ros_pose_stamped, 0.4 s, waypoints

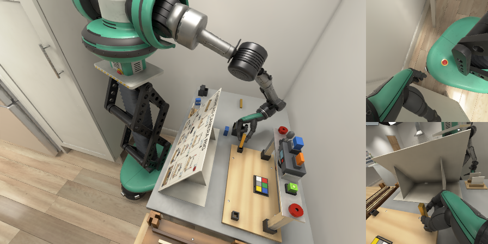R 124 -567 899, -70 -30 -64, -39 92 0, 2, tips 16 37 124, 16 61 125, 7 45 63, -10 43 56, -22 42 51. L 70 271 516, -64 5 -76, -74 23 64, 96, tips 15 12 123, 21 -106 124, 4 -106 125, -13 -107 122, -28 -104 102. Base. Camera -420 -652 1484, 54 44 -72, 65 -76 3
right_pose: {position: {x: 0.1242, y: -0.5673, z: 0.8994}, orientation: {x: 0.180, y: -0.889, z: 0.084, w: 0.413}}
right_gripper: {position: 0.0015}
right_thumb: {thumb_x: 0.0159, thumb_y: 0.0367, thumb_z: 0.1244}
right_index: {index_x: 0.0157, index_y: 0.0613, index_z: 0.1251}
right_middle: {middle_x: 0.0068, middle_y: 0.0450, middle_z: 0.0632}
right_ring: {ring_x: -0.0099, ring_y: 0.0433, ring_z: 0.0559}
right_little: {little_x: -0.0217, little_y: 0.0417, little_z: 0.0512}
left_pose: {position: {x: 0.0699, y: 0.2705, z: 0.5160}, orientation: {x: 0.576, y: -0.741, z: -0.233, w: 0.253}}
left_gripper: {position: 0.0960}
left_thumb: {thumb_x: 0.0151, thumb_y: 0.0121, thumb_z: 0.1231}
left_index: {index_x: 0.0211, index_y: -0.1057, index_z: 0.1242}
left_middle: {middle_x: 0.0040, middle_y: -0.1062, middle_z: 0.1253}
left_ring: {ring_x: -0.0125, ring_y: -0.1069, ring_z: 0.1216}
left_little: {little_x: -0.0282, little_y: -0.1044, little_z: 0.1022}
base: {forward: 0.0000, left: 0.0000, turn_left: 0.000}

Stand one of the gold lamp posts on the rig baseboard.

right_pose: {position: {x: 0.1243, y: -0.5720, z: 0.8893}, orientation: {x: 0.199, y: -0.887, z: 0.067, w: 0.411}}
right_gripper: {position: 0.0005}
right_thumb: {thumb_x: 0.0169, thumb_y: 0.0444, thumb_z: 0.1222}
right_index: {index_x: 0.0167, index_y: 0.0542, index_z: 0.1230}
right_middle: {middle_x: 0.0068, middle_y: 0.0451, middle_z: 0.0635}
right_ring: {ring_x: -0.0101, ring_y: 0.0436, ring_z: 0.0557}
right_little: {little_x: -0.0211, little_y: 0.0413, little_z: 0.0514}
left_pose: {position: {x: 0.0700, y: 0.2706, z: 0.5160}, orientation: {x: 0.577, y: -0.741, z: -0.233, w: 0.253}}
left_thumb: {thumb_x: 0.0150, thumb_y: 0.0120, thumb_z: 0.1231}
left_index: {index_x: 0.0211, index_y: -0.1056, index_z: 0.1242}
left_middle: {middle_x: 0.0039, middle_y: -0.1062, middle_z: 0.1253}
